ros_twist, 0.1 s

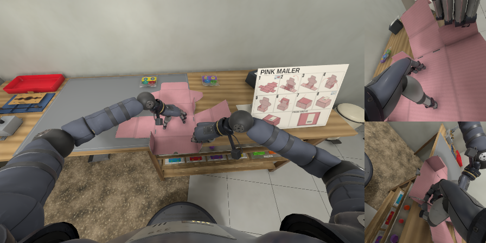R 424 -96 45, 24 -1 -97, 6 100 0, 0, tips 18 35 107, 19 54 108, 6 43 74, -10 40 66, -21 39 60. L 549 25 15, 2 -1 -100, -37 93 -2, 95, tips 13 9 124, 21 -99 126, 4 -103 124, -12 -101 121, -28 -99 105. Base. Head -2 52. Camera 122 -2 580, 62 -2 -79, -3 -100 0

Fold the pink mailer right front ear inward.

right_twist: {linear: {x: 0.000, y: 0.000, z: 0.000}, angular: {x: 0.00, y: 0.00, z: 0.00}}
right_gripper: {position: 0.000}
right_thumb: {thumb_x: 0.000, thumb_y: 0.000, thumb_z: 0.000}
right_index: {index_x: 0.000, index_y: 0.000, index_z: 0.000}
right_middle: {middle_x: 0.000, middle_y: 0.000, middle_z: 0.000}
right_ring: {ring_x: 0.000, ring_y: 0.000, ring_z: 0.000}
right_little: {little_x: 0.000, little_y: 0.000, little_z: 0.000}
left_twist: {linear: {x: 0.000, y: 0.000, z: 0.000}, angular: {x: 0.00, y: 0.00, z: 0.00}}
left_gripper: {position: 0.080}
left_thumb: {thumb_x: 0.000, thumb_y: 0.000, thumb_z: 0.000}
left_index: {index_x: 0.000, index_y: 0.000, index_z: 0.000}
left_middle: {middle_x: 0.000, middle_y: 0.000, middle_z: 0.000}
left_ring: {ring_x: 0.000, ring_y: 0.000, ring_z: 0.000}
left_little: {little_x: 0.000, little_y: 0.000, little_z: 0.000}
cmd_vel: {linear: {x: 0.000, y: 0.000}, angular: {z: 0.00}}
head: {pan: 0.00, tilt: 0.00}
